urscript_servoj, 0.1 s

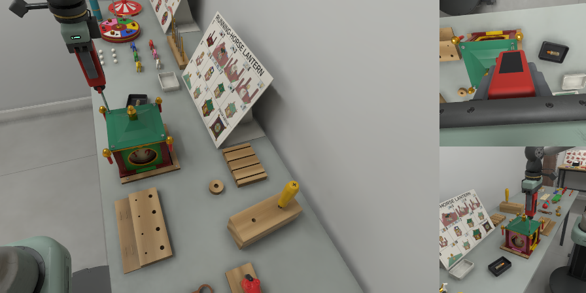R joints 5 12 -36 96 7 75 47, 410 -273 296, 0 0 -100, 100 0 0, 42. Torso joints 442. Base. Camera -187 -355 684, 55 -27 -79, -35 -93 8
servoj([0.0951, 0.2058, -0.6306, 1.6716, 0.1228, 1.3022, 0.8195])
rq_move(158)
set_torso([0.442])
set_base([0.000, 0.000, 0.0000])

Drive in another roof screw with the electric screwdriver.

servoj([0.1020, 0.2064, -0.6241, 1.6689, 0.1247, 1.3115, 0.7752])
rq_move(181)
set_base([0.000, 0.000, 0.0001])
